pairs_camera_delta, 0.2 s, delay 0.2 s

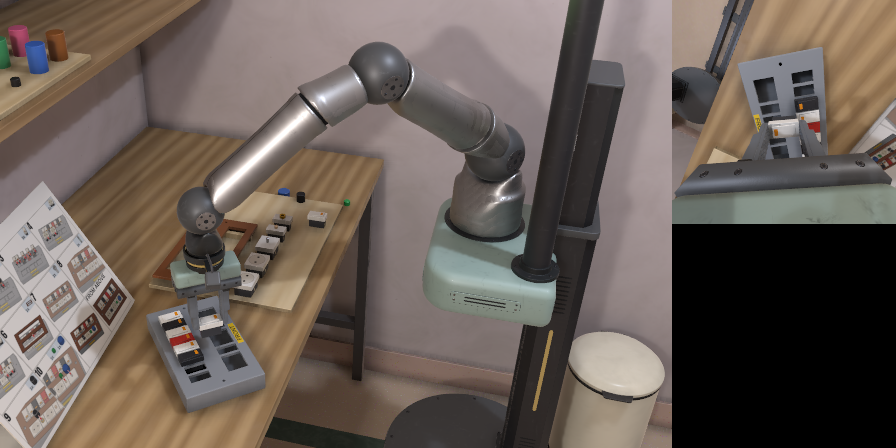R -223 167 1398, -2 85 53, -93 18 -33, 41. Base. Camera 996, 2 -85 -53

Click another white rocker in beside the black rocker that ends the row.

position x=-21 y=+49 z=-29 rotation rx=+0.0 ry=-4.1 rz=-2.4 grip=-10
